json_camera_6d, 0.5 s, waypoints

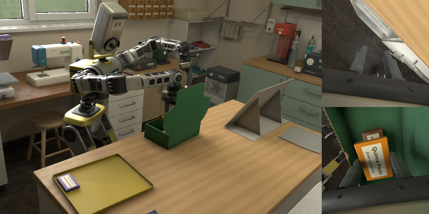R 55 43 1509, -6 90 43, 72 33 -60, 57. L 186 -172 1888, 25 92 30, -27 37 -89, 34. Base. Camera 756, 8 -91 -40
{"right": {"position": [0.055, 0.043, 1.509], "rotation": [0.687, -0.273, 0.674, 0.724, 0.332, -0.605], "gripper": 0.057}, "left": {"position": [0.186, -0.172, 1.888], "rotation": [0.929, -0.143, -0.340, -0.270, 0.366, -0.890], "gripper": 0.034}, "base": [0.000, 0.000, 0.000]}

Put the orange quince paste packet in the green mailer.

{"right": {"position": [0.052, 0.074, 1.522], "rotation": [0.688, -0.271, 0.673, 0.723, 0.331, -0.606], "gripper": 0.046}, "left": {"position": [0.186, -0.172, 1.888], "rotation": [0.930, -0.143, -0.340, -0.270, 0.366, -0.891], "gripper": 0.034}, "base": [0.000, 0.000, 0.000]}
